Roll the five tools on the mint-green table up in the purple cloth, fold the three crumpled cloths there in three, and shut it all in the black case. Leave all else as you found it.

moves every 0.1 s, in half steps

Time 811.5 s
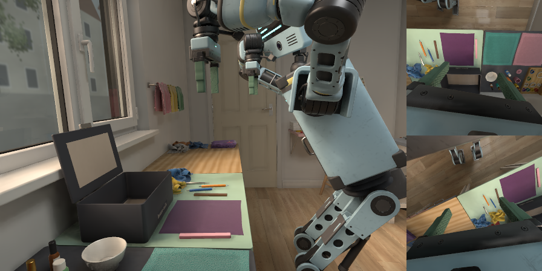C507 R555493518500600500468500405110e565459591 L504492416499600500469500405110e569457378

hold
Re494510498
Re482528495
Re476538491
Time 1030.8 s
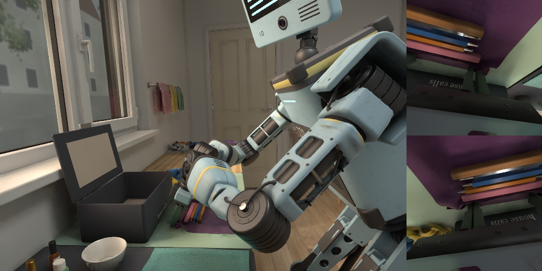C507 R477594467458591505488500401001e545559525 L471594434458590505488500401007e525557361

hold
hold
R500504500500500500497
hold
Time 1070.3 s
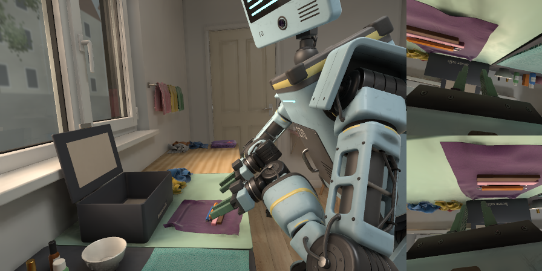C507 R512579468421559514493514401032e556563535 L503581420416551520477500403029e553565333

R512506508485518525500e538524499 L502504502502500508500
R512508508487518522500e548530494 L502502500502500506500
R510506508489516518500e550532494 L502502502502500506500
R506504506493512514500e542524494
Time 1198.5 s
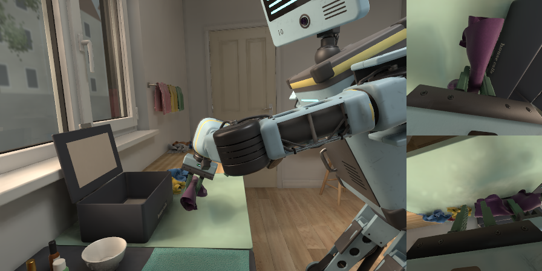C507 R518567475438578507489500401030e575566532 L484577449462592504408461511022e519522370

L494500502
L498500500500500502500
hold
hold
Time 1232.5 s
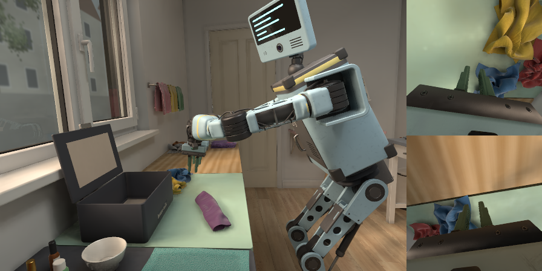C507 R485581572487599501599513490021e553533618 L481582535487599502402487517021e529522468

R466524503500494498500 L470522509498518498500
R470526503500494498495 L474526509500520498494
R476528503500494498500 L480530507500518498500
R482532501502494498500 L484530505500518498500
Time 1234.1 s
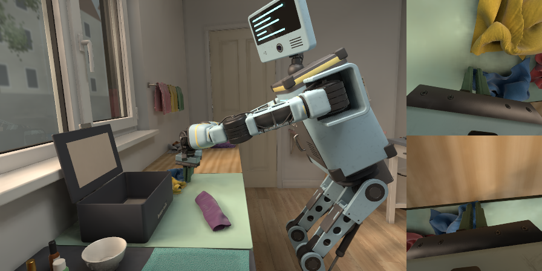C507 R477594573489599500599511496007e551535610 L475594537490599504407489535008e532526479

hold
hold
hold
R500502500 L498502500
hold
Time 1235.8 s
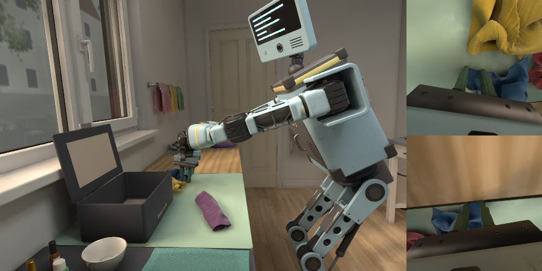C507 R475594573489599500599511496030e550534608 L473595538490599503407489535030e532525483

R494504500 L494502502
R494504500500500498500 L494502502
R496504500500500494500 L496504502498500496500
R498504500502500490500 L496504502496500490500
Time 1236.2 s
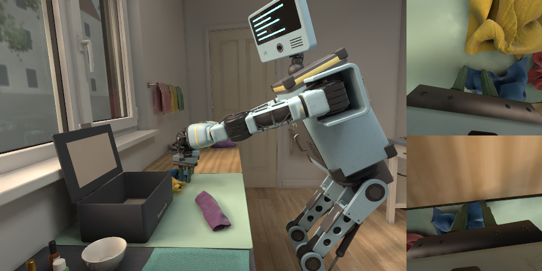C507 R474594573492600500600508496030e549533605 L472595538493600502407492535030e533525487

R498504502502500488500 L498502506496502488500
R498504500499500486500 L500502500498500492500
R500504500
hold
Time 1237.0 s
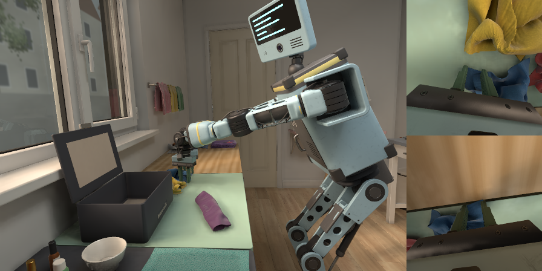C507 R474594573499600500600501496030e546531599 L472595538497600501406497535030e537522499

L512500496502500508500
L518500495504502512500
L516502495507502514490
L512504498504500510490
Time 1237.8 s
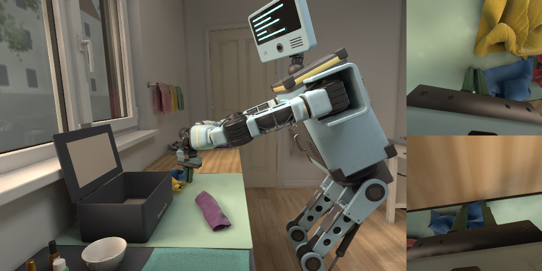C507 R474594573499600500600501496030e546531599 L476595537487599504408486535007e531527475

L510506498500500500495
L508506498500500500500
L506504498500500498500
L504506498498500492500
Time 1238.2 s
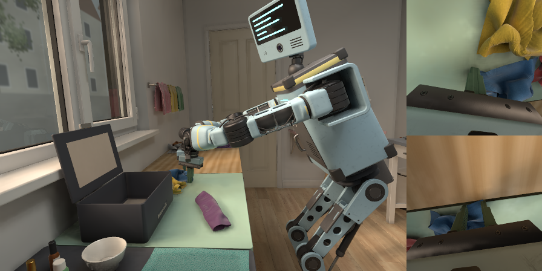C507 R474594573499600500600501496030e546531599 L478595536488599504407487535000e531528473

L502506498496500488500
L500504500495500486500
L500504500495500486500
L500504500496500490500
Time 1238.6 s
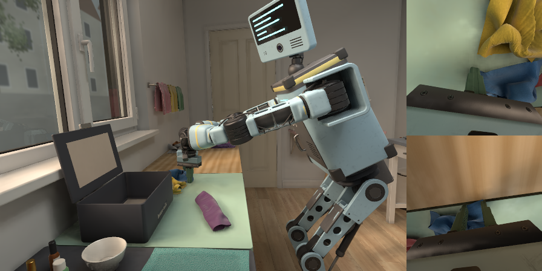C507 R474594573499600500600501496030e546531599 L478595536497600501407496536000e532527479

hold
hold
hold
L500504500500500500510
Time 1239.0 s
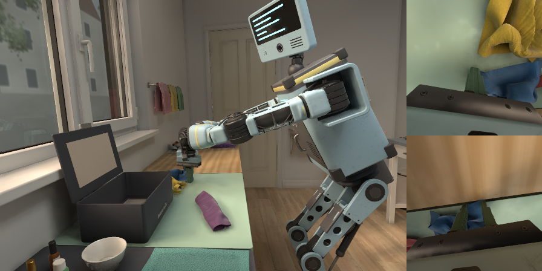C507 R474594573499600500600501496030e546531599 L478595536497600501407497536000e532526481

L500504500502498504500
L498504500502498504515
L498502500500500500500
L496502502500500498510
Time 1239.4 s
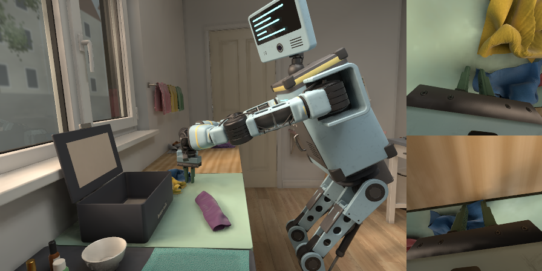C507 R474594573499600500600501496030e546531599 L478595536496600501406496535027e532527480

L496502502500500498500
L496502502500500498511
hold
L496502502500500498510
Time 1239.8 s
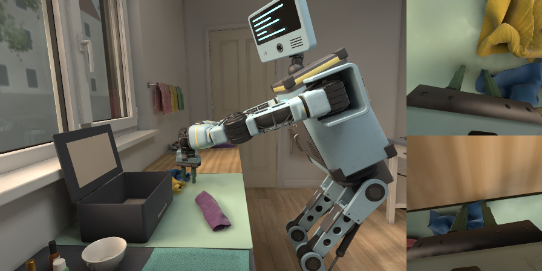C507 R474594573499600500600501496030e546531599 L477595536497600502406496535041e532526481

hold
L496502500498500498510
L496502500
L496502502498500498510
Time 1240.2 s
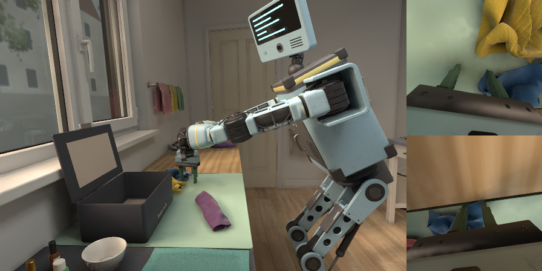C507 R474594573499600500600501496030e546531599 L476595537498600501406498535067e533526484

hold
L498502500500500498510
L498502500
L496502502500500500510
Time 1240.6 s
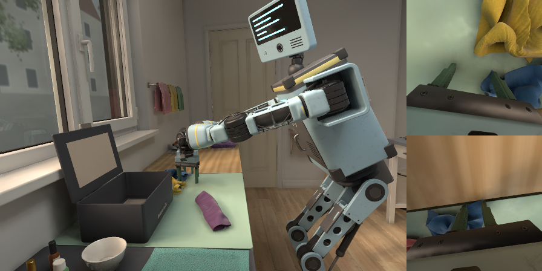C507 R474594573499600500600501496030e546531599 L476595537499600501406499535087e533525486

L496502502
L496502500498500498506
L498502500
hold
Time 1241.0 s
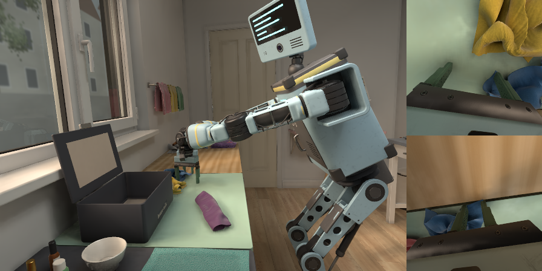C507 R474594573499600500600501496030e546531599 L475595537499600500406499535096e534525488

hold
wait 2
L500486500502500502500
L502470500504498506492
L506456496506494506500
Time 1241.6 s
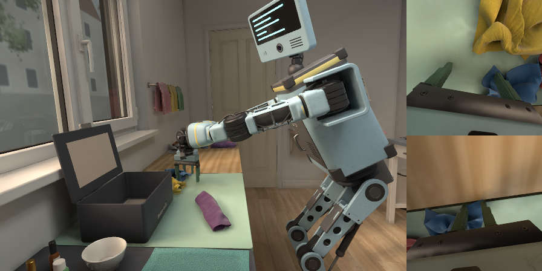C507 R474594573499600500600501496030e546531599 L476592537497600502406496535092e532525483

L512452494510488504482
L516452489514484499500
L521456483516480497490
L523464479516480495500
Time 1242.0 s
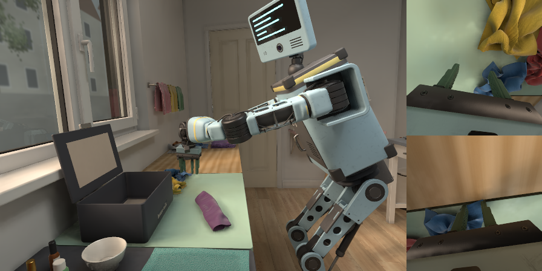C507 R474594573499600500600501496030e546531599 L479582535494599511403492523065e529524468

L521474479514482495495
L515486483510486496500
L512494490506492498500
L508500494502496498500
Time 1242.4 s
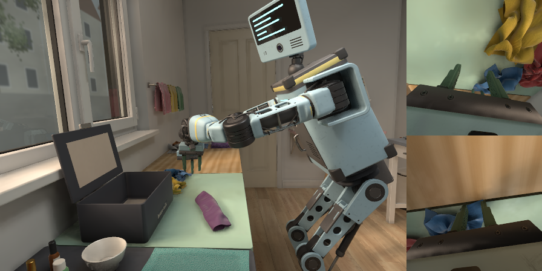C507 R474594573499600500600501496030e546531599 L482578531495598518401493512060e530525458

L502500498
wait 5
R502506500
hold
hold
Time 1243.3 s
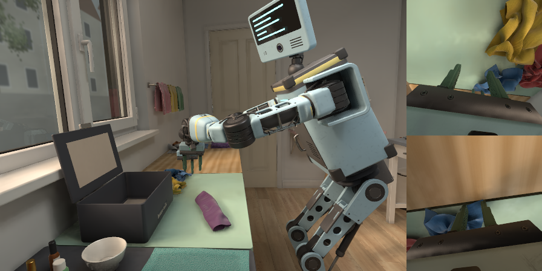C507 R474594573499600500600501496030e546531599 L483578531496598518401493512060e530525458

hold
R500508502500500498493
hold
hold
R502506500
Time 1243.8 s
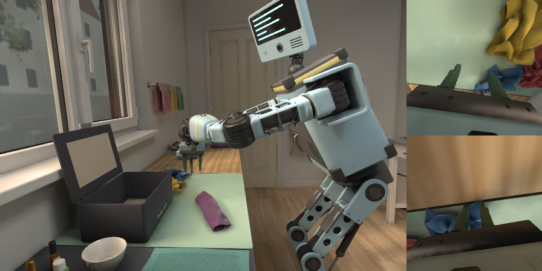C507 R474594573499600500600501496023e546530599 L483578531496598518401493512060e530525458

R502506500500500498496
hold
R502508500500500498494
R500508500
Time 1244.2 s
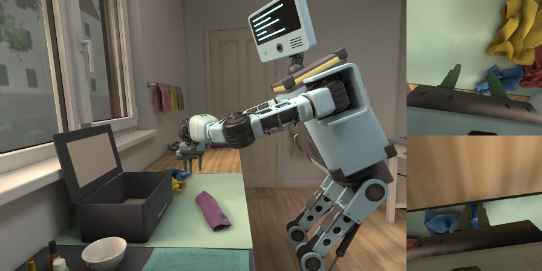C507 R473594573499600500600501496014e546530599 L483578531496598518401493512060e530525458

R500506502502500500496
hold
R500508502500500498495
hold
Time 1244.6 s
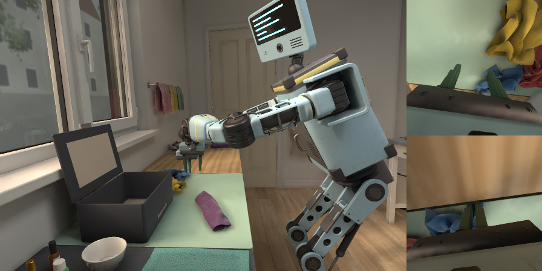C507 R473594573499600500600501496008e546530598 L483578531496598518401493512060e530525458

R500508500
hold
R500506500
hold
R500508500
hold
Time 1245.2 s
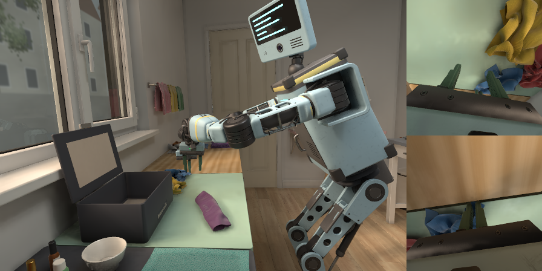C507 R473594573500600500600500496008e546530597 L483578531496598518401493512060e530525458

R500506500
hold
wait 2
R502494500500502502500 L504496494506500500500
R504480498500502504500 L510488488510500498495
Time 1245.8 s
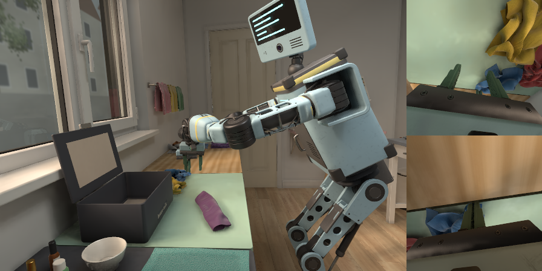C507 R473593573499600500600501495003e546530598 L483577530496598520401493511060e530526457

R510460496500502506495 L517482477516500495500
R514444495500502506500 L521476473520502495500e510504440
R518436495500502504500 L525476471520502495500e514504435
R520436493500504502500 L527478473520502493495
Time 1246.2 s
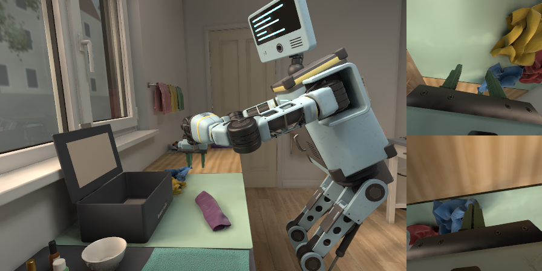C507 R476581572495600500600505494002e547529607 L488572525499594533401495512050e532527445

R524436493500504500500 L527480473520500493500
R526436493500504500500 L525480473522500493500
R530436493500506500500 L525480475522500493500
R532440493 L523482477520500493496
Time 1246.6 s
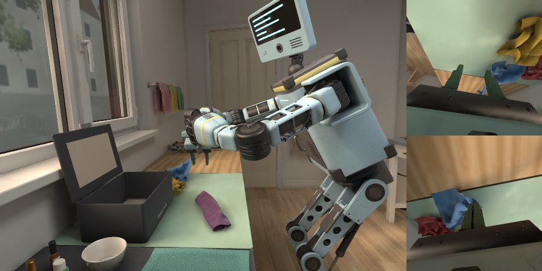C507 R482567570495600501599505490002e548527613 L493568519503588548401498511046e537530433

R530446493500504500500 L521486481518502495500
R528454493 L519490483516502495500
R522468495500502500500e501482516 L514492489512500496500
R514478497500502500500e501480514 L508496494508500498500
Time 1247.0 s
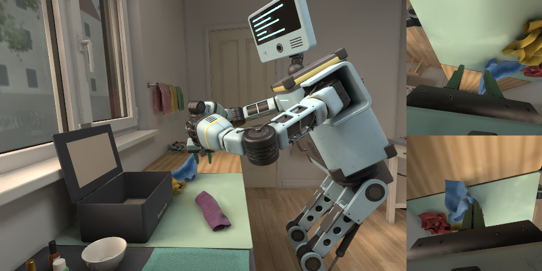C507 R488558569494600501599506489002e548524616 L497566516506582556401500511046e541532426

R508490500e500488508 L504498498
hold
hold
hold
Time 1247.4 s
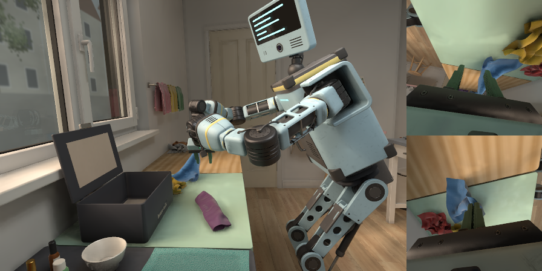C507 R489558569495600501599506488002e549522617 L497566516506582557401500512046e542532425

hold
hold
R504488498498500502500 L502500498502500500500
R510476494e500484512 L504500498506500500500
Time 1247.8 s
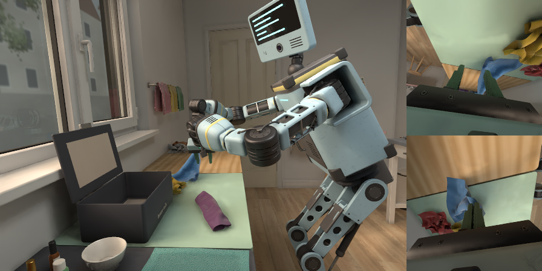C507 R489557569494600501599506488002e549522618 L497566515506581558401500512046e542532424

R516462491496500504500e501470522 L506500496508500498500
R522454489494500504500e501464526 L508500496510500498500
R526448489494500504500e503456528 L508500496512500500500
R526446489494498504500e503450526 L510500494512500500500
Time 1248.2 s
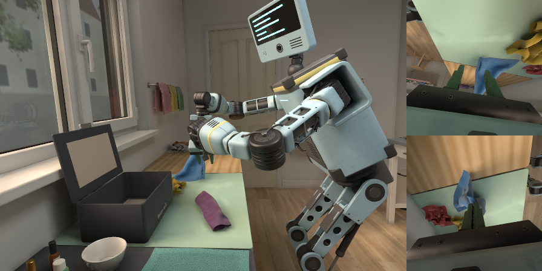C507 R493548567491600497599509488002e549515623 L499566515507577563401500512046e545534422

R526442487494498506500e505456522 L508498494512500498500
R528444487494500506500e505468518 L510500496514500497500
R526442487494500506500e505462516 L508500494512500500500
R526444489494498504500e505460514 L510502494512500498500
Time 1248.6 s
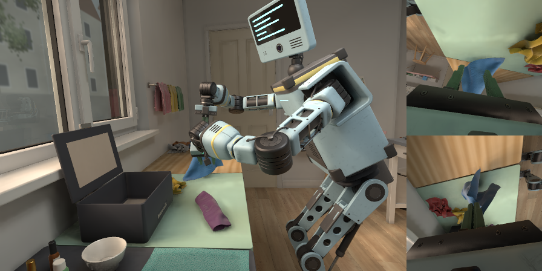C507 R499534564485599493598514488002e550506627 L501566513508570571401500511046e548537418

R526442487494498506500e507466514 L508498494514500499500
R528446487494500506500 L510502494512500498500
R526442489494500506500e504470508 L508498494512500498500
R524444489494500504500e508456512 L508500496512500498500
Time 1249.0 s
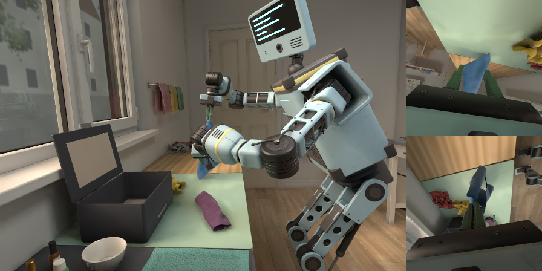C507 R505521561481597488598518488002e551499629 L503565512509563577401500512046e552539415

R522448489494498504500e508458510 L510500496512500500500
R520456489494498504500e506474508 L508500496510500500500
R516470493496500504500 L506502496506500498500
R510480496 L502500498504500500500
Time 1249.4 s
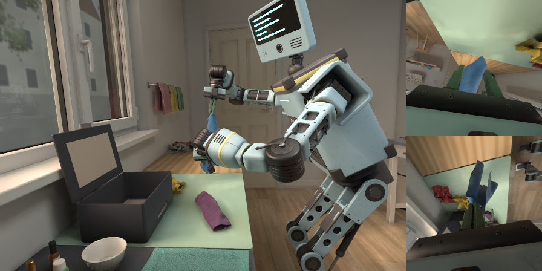C507 R509513559478596485597521488002e552493631 L504566511510558581401500512046e555541414

R504488498
L502500500502500500500
hold
L500500500
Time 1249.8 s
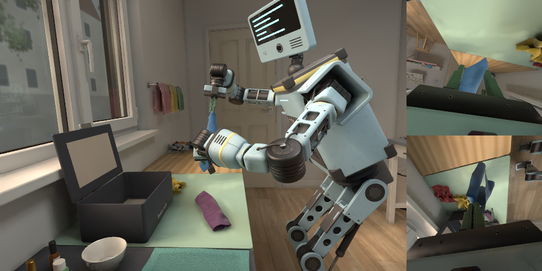C507 R509512559478596485597521488002e552492630 L504566511510557582401500512046e555541413

R500500500
hold
hold
hold
